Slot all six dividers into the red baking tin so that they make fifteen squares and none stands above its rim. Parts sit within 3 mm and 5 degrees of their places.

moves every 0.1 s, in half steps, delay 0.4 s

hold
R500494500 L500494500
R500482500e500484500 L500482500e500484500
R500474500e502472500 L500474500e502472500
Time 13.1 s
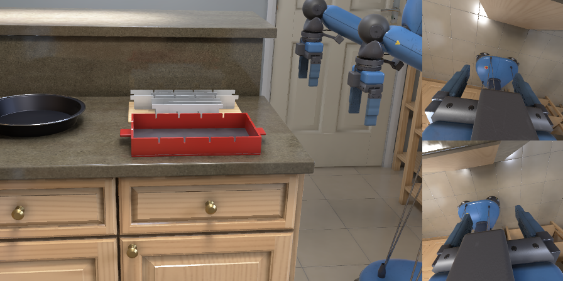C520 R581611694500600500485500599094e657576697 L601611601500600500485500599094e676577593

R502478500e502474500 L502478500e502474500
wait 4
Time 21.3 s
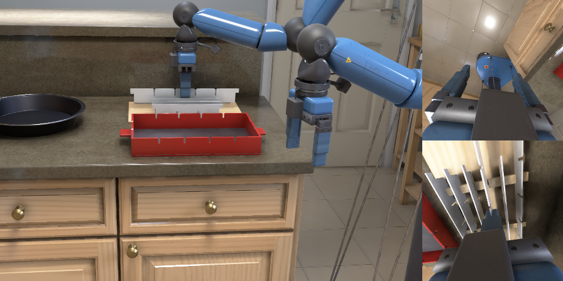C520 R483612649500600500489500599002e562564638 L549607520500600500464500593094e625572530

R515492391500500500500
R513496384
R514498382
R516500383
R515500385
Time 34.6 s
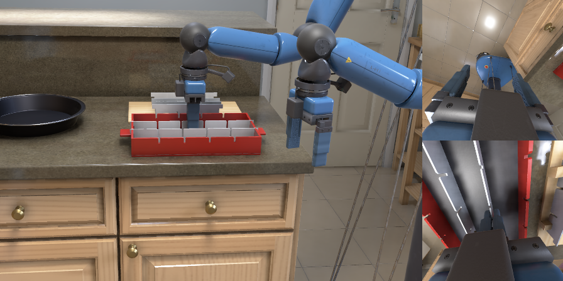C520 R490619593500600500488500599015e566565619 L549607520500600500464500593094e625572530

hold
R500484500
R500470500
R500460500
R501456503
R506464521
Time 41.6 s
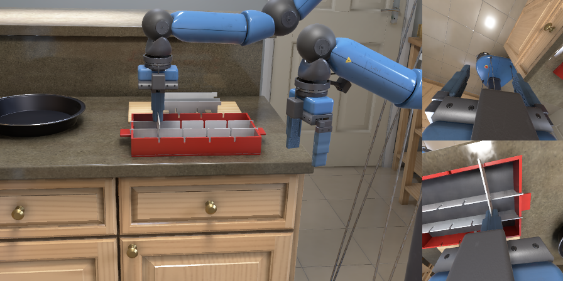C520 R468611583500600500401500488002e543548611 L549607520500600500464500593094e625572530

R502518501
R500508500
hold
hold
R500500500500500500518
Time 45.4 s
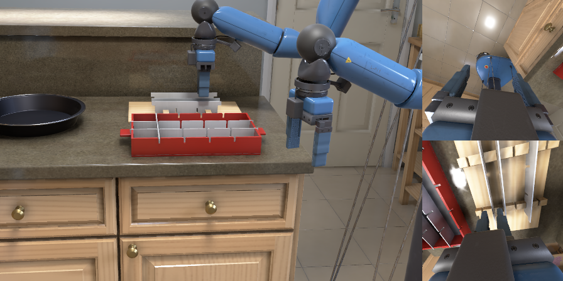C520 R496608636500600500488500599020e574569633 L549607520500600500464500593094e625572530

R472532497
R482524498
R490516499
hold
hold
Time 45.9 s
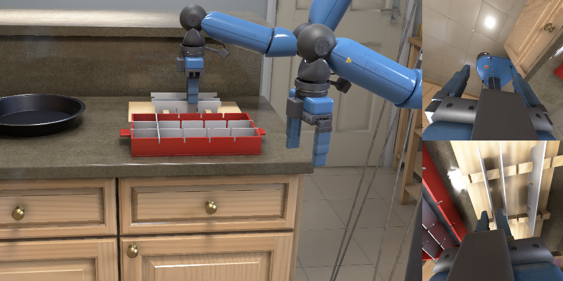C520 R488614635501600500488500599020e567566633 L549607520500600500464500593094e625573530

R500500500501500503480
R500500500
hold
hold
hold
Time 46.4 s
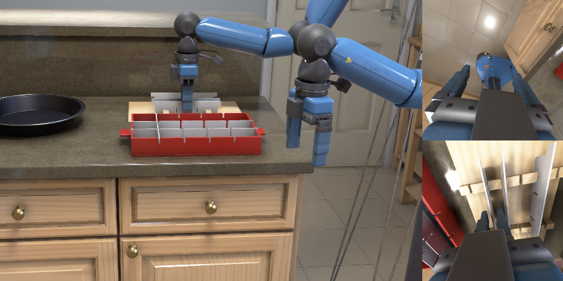C520 R485618634501600500488500599020e564565633 L549607520500600500464500593094e625572530

hold
hold
hold
R500486500
R500472500
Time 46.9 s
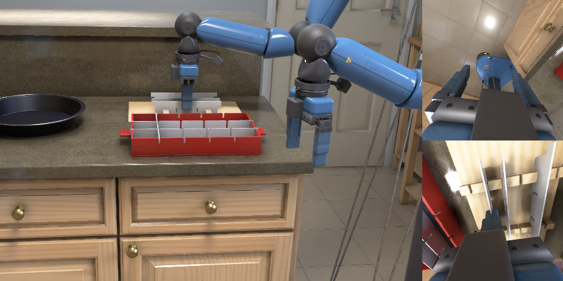C520 R485618634500600500488500599002e565566633 L549607520500600500464500593094e625572530

R500460500
R501454496500498500500
R501454484501486498500
R501462466501470498500
R498474442500448500500
R495484420498426499500
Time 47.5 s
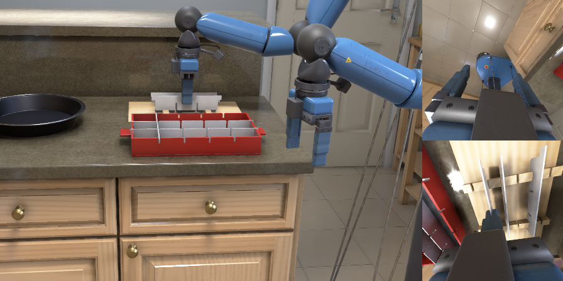C520 R485613634499600500488500599002e564565633 L549607520500600500464500593094e625572530

R496492406498414499500
R496498399500408500500
R496500398500406500500
R496500399500408500500
R497500408500416500500
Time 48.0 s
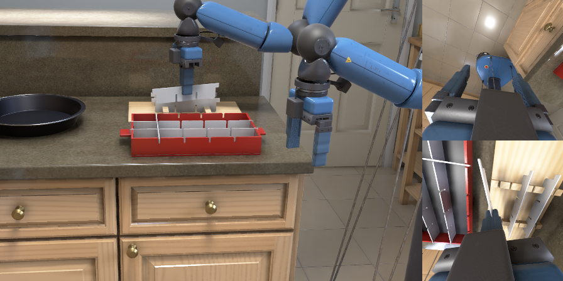C520 R484604622500600500451500587002e562564629 L549607520500600500464500593094e625572530

R498498419497426501500
R498500442498446499500
R499502464500466500500
R501506484500484500500
R501506496
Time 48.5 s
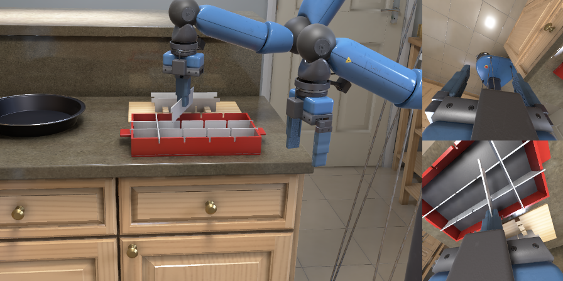C520 R483604594500600501402500518002e558561618 L549607520500600500464500593094e625572530

R499504502497500501500
R499502502
R500500500500500500500
hold
hold
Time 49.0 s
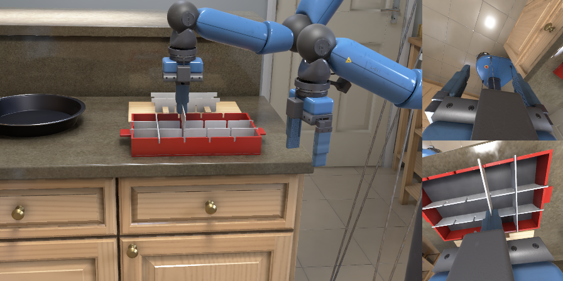C520 R483606585500600501401500489002e556559614 L549607520500600500464500593094e625572530

hold
R502504501
R502512501
R500520500
R500526500
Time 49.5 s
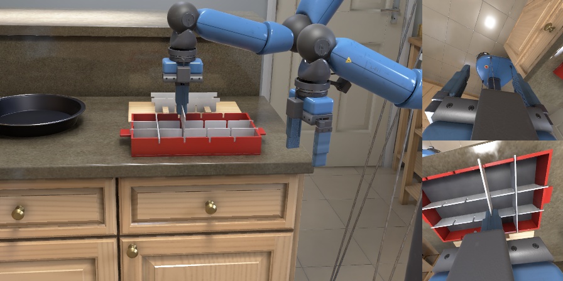C520 R483606585500600500401500489002e557559614 L549607520500600500464500593094e625572530

R502530501
R502530501
R500530500
R499528502
R500522500
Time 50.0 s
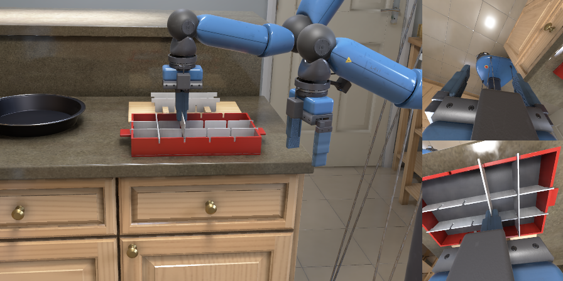C520 R483611585500600500401500489002e557559614 L549607520500600500464500593094e625572530

R500516500
R502508501
hold
hold
hold
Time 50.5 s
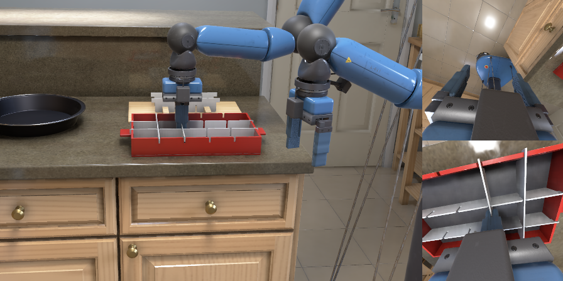C520 R483619585500600500401500489002e557560614 L549607520500600500464500593094e625572530

R500500500500500500518
hold
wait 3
R500500500
hold
hold
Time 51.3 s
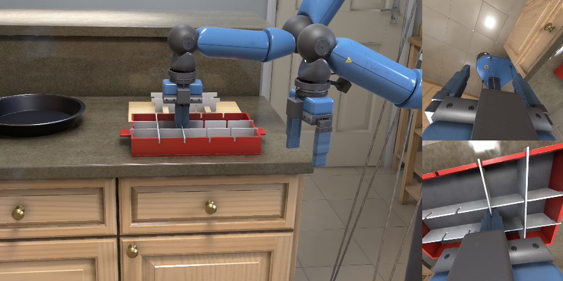C520 R483619585500600500401500489012e558560614 L549607520500600500464500593094e625572530

hold
R500484500
R500470500
R502460501
R501456503500502500500
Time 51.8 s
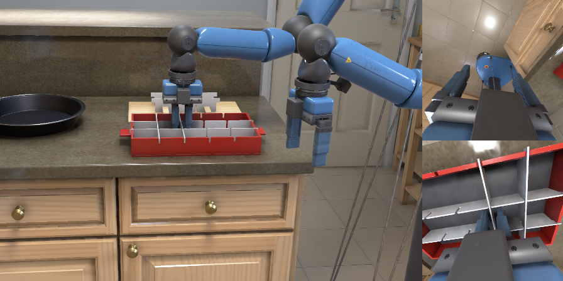C520 R483619585500600500401500489020e558560614 L549607520500600500464500593094e625572530

R504464518500514500500
R508476539500530500500
R514486570501554498500
R520490597501574498500
R524496611500586500500
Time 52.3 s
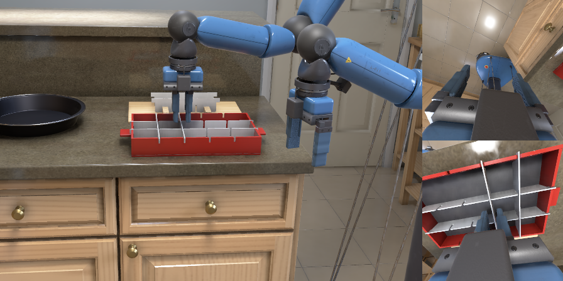C520 R483610586499600500400499491020e558560614 L549607520500600500464500593094e625572530

R526498618500592500500
R527500621500594500500
R526500618501592498500
R523500607503584499500
R519500593502574501500
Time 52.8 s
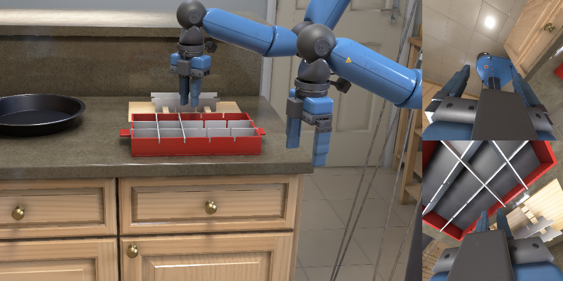C520 R488607610500600500415500552020e564565624 L549607520500600500464500593094e625572530

R515502568500554500500
R509502543501534498500
R504504520503516499500
R500506506
R500506500500500500500
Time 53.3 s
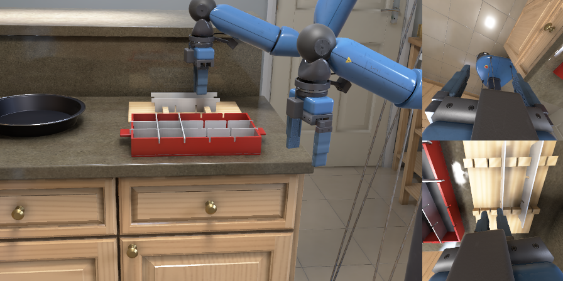C520 R495607639499600500478500597020e572569634 L549607520500600500464500593094e625572530

hold
hold
hold
R490504499
R478510497
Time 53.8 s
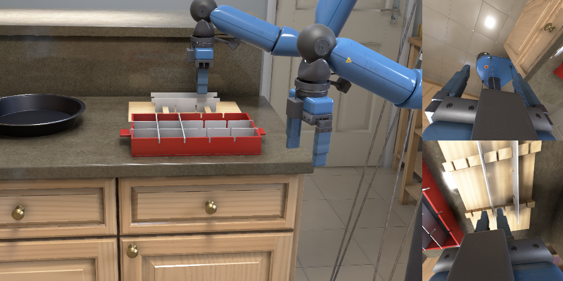C520 R495609643500600500489500599020e572569636 L549607520500600500464500593094e625572530

R468518496
R463524496
R466530495
R472530497
R482524498
R490516499
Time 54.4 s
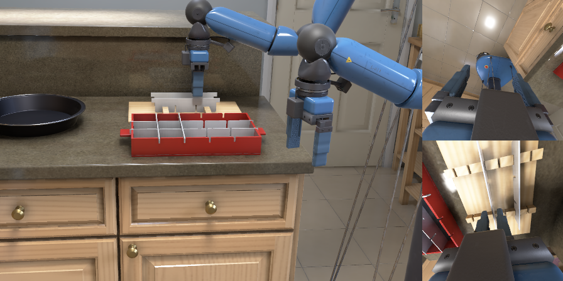C520 R491611642500600500488500599020e569567636 L549607520500600500464500593094e625572530

hold
hold
R500500500500500500480
hold
hold
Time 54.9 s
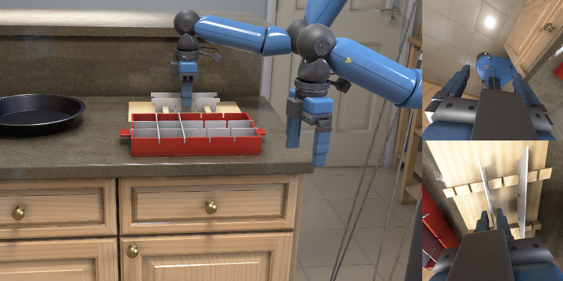C520 R484618642500600500488500599020e564565636 L549607520500600500464500593094e625572530

hold
hold
hold
hold
hold
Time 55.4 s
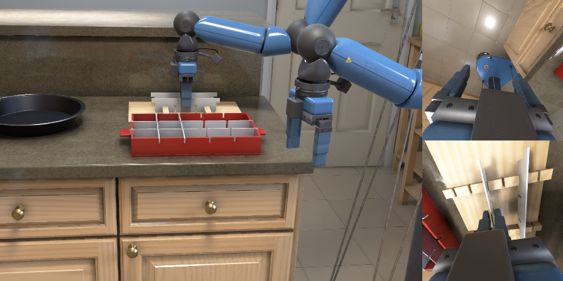C520 R484619642500600500488500599013e563565636 L549607520500600500464500593094e625572530

R502486501
R500472500
R500460500
R501452496500498500500
R506454483500486500500
R510462463500470500500
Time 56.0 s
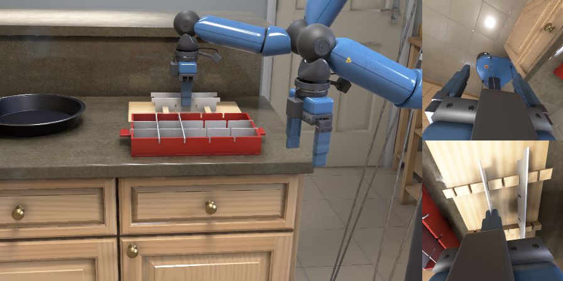C520 R484617642500600500488500599002e564565636 L549607520500600500464500593094e625573530

R516474434500446500500
R522484408500426500500
R527494393500414500500
R529498387500408500500
R529500387500406500500
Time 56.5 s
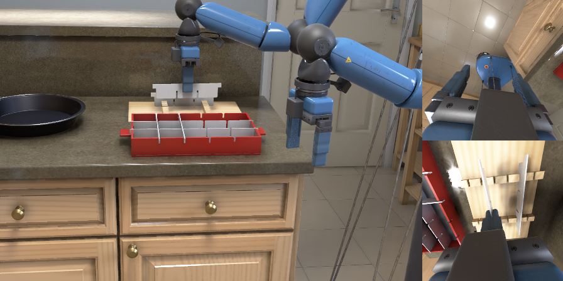C520 R485606638500600500477500597002e563565634 L549607520500600500464500593094e625572530

R529500389498408499500
R526500397499416497500
R524500411500426500500
R518500434500446500500
R510502459498466499500
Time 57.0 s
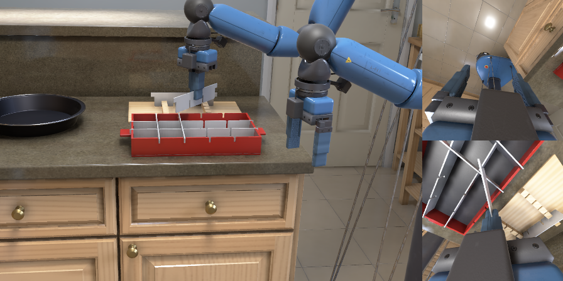C520 R492604609499600501413499549002e568567625 L549607520500600500464500593094e625572530

R504506482498484499500
R501508496
hold
R499502502
hold
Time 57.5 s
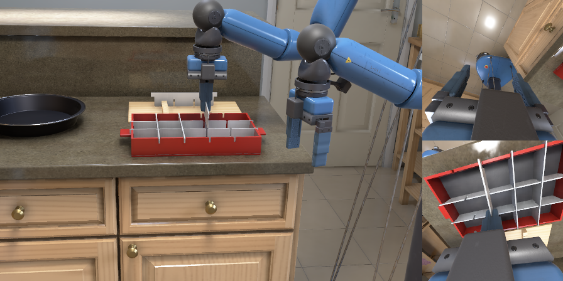C520 R498604588500600501400500493002e569566618 L549607520500600500464500593094e625572530

hold
hold
R502504501
R502510501
R500520500
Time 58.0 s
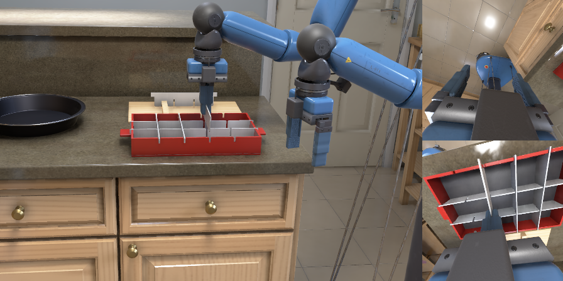C520 R498606587500600500401500489002e569566618 L549607520500600500464500593094e625572530

R500526500
R500530500
R500532500
R502530501
R502526501
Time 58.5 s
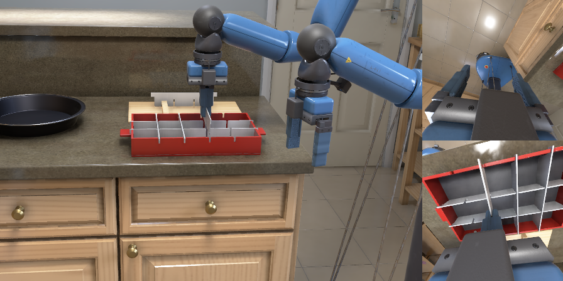C520 R498609587500600500401500489002e570566618 L549607520500600500464500593094e625572530

R500522500
R500516500
R500508500
hold
hold
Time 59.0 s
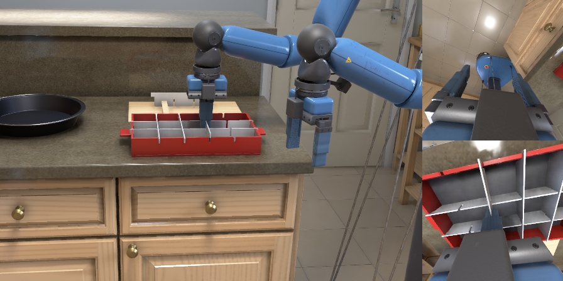C520 R498617587500600500401500489002e571567618 L549607520500600500464500593094e625572530

R500500500500500500518
hold
hold
hold
hold
hold
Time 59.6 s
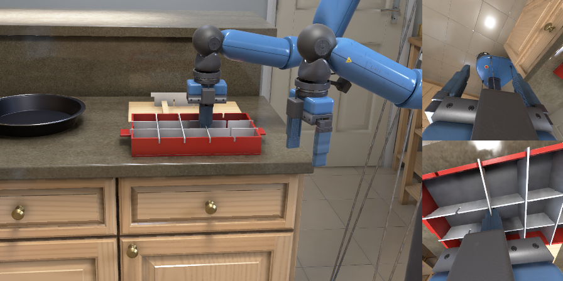C520 R498619587500600500401500489002e571567618 L549607520500600500464500593094e625572530

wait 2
R500486500
R500470500
R500458500
R501456503
R501464517500510500500
R497476539500526500500
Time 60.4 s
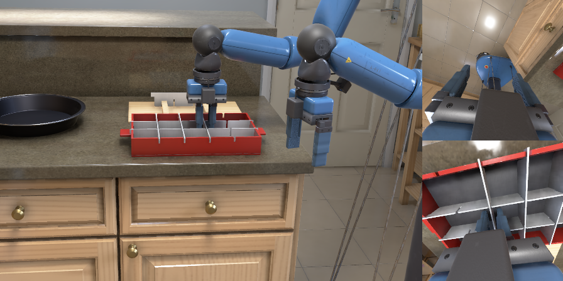C520 R498618587500600500401500489020e571567618 L549607520500600500464500593094e625573530

R495486570500544500500
R493492597500560500500
R494496612500570500500
R494498618500574500500
R494500618500576500500
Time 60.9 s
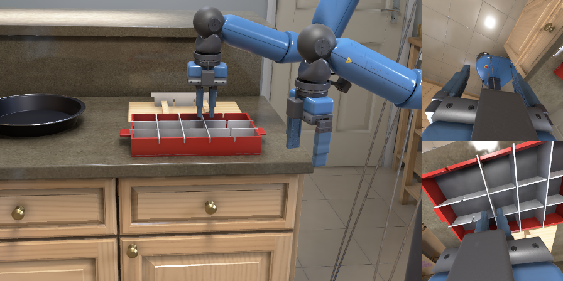C520 R498608591500600500400500498020e571567620 L549607520500600500464500593094e625572530

R494500618501576498500
R492500620503576499500
R492500618502574501500
R494500608502568501500
R494500595500560500500
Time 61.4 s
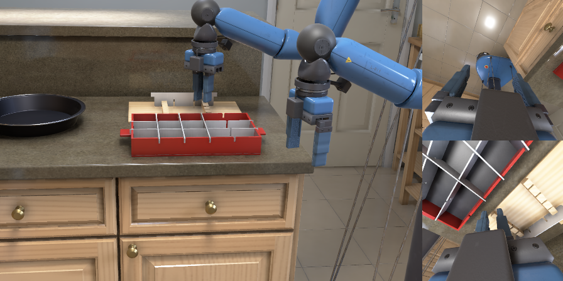C520 R496607621500600499420500560020e573569629 L549607520500600500464500593094e625572530

R495500570500544500500
R498500544502526501500
R500504519502512501500
R499506504
hold
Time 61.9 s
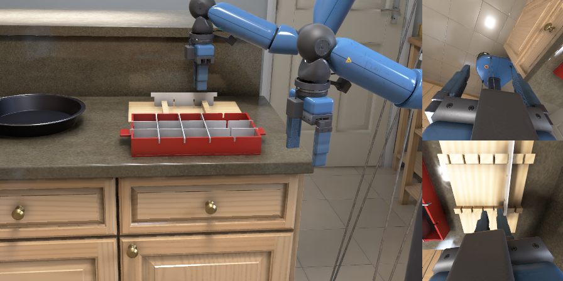C520 R494608652500600499476501597020e570568638 L549607520500600500464500593094e625573530

hold
hold
R490504499
R478510497
R468518496
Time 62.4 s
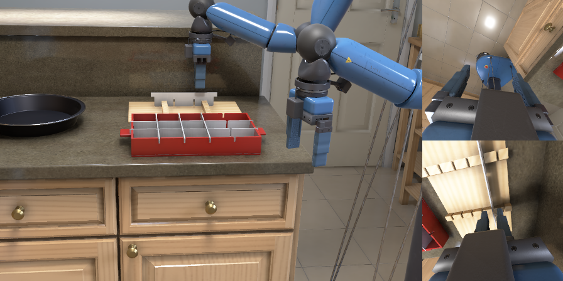C520 R494609658500600500489500599020e570567640 L549607520500600500464500593094e625572530

R464526494
R466530495
R473530497
R482524498
R490516499
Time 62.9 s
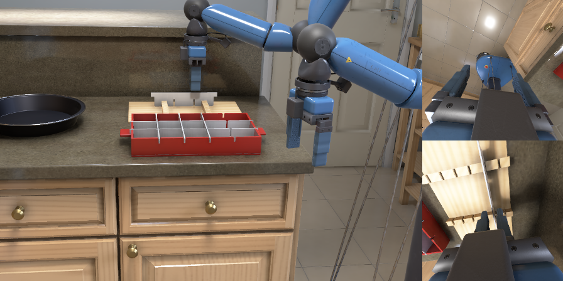C520 R489611657500600500488500599020e566566641 L549607520500600500464500593094e625572530

R496508499
hold
hold
R500498500500500500480
hold
